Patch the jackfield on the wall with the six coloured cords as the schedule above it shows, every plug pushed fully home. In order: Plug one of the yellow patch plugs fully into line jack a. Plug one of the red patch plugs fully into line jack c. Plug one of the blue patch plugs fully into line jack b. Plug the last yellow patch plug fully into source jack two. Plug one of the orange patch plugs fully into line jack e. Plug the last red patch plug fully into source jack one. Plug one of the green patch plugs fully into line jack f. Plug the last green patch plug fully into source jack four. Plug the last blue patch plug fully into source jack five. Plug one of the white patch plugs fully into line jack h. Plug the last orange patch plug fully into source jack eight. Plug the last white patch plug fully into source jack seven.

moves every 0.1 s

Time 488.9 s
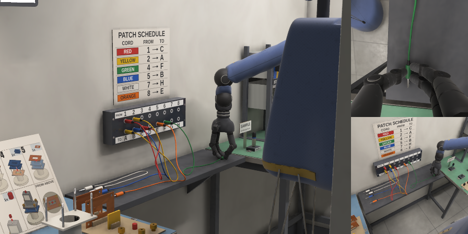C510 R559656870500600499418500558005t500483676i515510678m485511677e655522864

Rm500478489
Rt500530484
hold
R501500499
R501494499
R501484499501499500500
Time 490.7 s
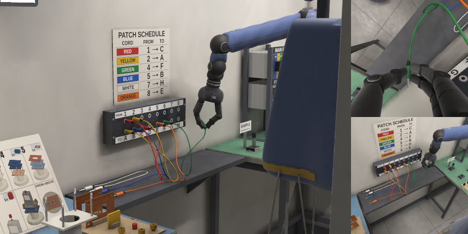C510 R535613846482597517402483493004t500484676i515510678m485511677e648500861

R470475469502481498500e470481494
R470475468502481498500e471483494
R469476468502481497500e467484493
R468477468501481496500e465483491
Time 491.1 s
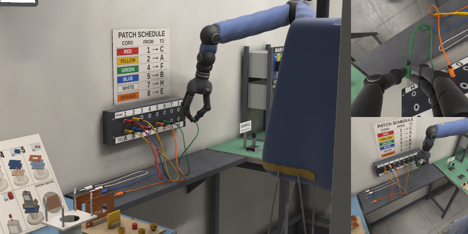C510 R521603833481597515407488465004t500484676i515510678m485511677e633491857

R468478468499481495500e463483489
R468478468498482494500m500477488e461483487
R467478467497482493500e457484485
R467480467497482492500e454486482
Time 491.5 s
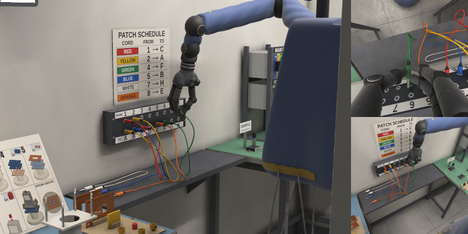C510 R507594820487599509420494441004t500484676i515510678m485511677e615482851

R465485470496483492500e451489480
R462492474496484492500e448491477
R465504486496487493500e454489476
R472514499497491495500e463494480
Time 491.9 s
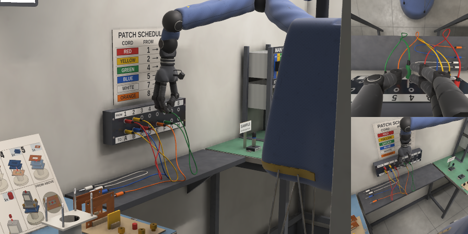C510 R492592810498600501435499424004t500484676i515510678m485511677e593476841

R483514505499495498500
R491510505
R498505503
hold
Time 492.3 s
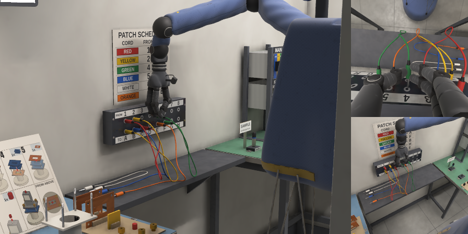C510 R487597812500600500439500421004t500484676i515510678m485511677e587477838

R500498498
hold
hold
hold
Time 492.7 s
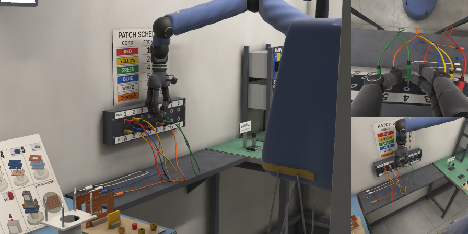C510 R486597812500600500439500421004t500484676i515510678m485511677e587477838

hold
hold
hold
hold
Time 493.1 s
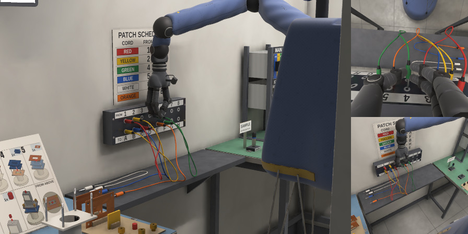C510 R487597812499600500439500421004t500484676i515510678m485511677e587477838

R499500500500502500500t500529485i500475487
R498501501500503500500
R498500502
R497499502500501500500
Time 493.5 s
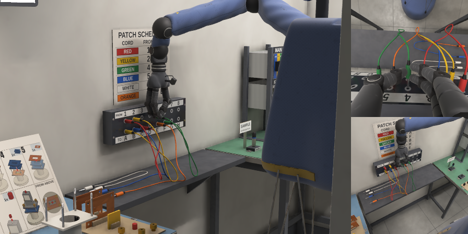C510 R486597813500600500436500423004t500484676i515510678m485511677e587478838

R496498501
R496499501
R496499501
R497499502
